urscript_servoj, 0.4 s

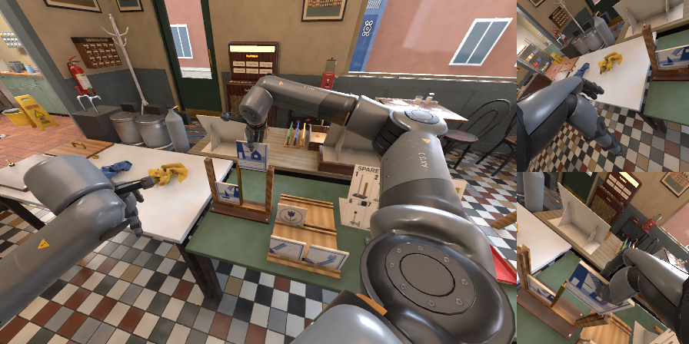R joints 78 82 -66 90 -114 77 -111, 640 -341 395, 8 3 -100, 77 -63 4, 2, tips 16 36 123, 24 55 125, 6 54 124, -13 51 121. L joints 51 44 -43 126 39 -102 69, 541 71 361, 0 0 -100, -100 0 0, 96, tips 17 13 122, 29 -106 123, 6 -107 125, -18 -107 121. Torso joints 679. Base. Head -32 38. Camera 124 -46 727, 67 -42 -61, -53 -85 0
servoj([1.3661, 1.4386, -1.1476, 1.5741, -1.9835, 1.3371, -1.9365]) # right
rq_move(251) # right
set_thumb([0.016, 0.036, 0.123]) # right
set_index([0.024, 0.055, 0.125]) # right
set_middle([0.006, 0.054, 0.124]) # right
set_ring([-0.013, 0.051, 0.121]) # right
servoj([0.8923, 0.7751, -0.7534, 2.2006, 0.6823, -1.7767, 1.2017]) # left
rq_move(0) # left
set_thumb([0.017, 0.013, 0.122]) # left
set_index([0.029, -0.106, 0.123]) # left
set_middle([0.006, -0.107, 0.125]) # left
set_ring([-0.018, -0.107, 0.121]) # left
set_torso([0.679])
set_base([0.000, 0.000, 0.0000])
set_head([-0.5612, 0.6575])

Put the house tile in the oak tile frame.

servoj([1.2816, 1.4172, -1.1823, 1.5976, -2.0478, 1.2498, -1.8598]) # right
rq_move(255) # right
set_thumb([0.022, 0.071, 0.105]) # right
set_index([0.022, 0.034, 0.114]) # right
set_middle([0.006, 0.043, 0.119]) # right
set_ring([-0.012, 0.045, 0.118]) # right
servoj([0.8914, 0.7759, -0.7528, 2.2015, 0.6824, -1.7763, 1.2015]) # left
set_base([0.000, 0.000, 0.0002])
set_head([-0.5590, 0.6577])
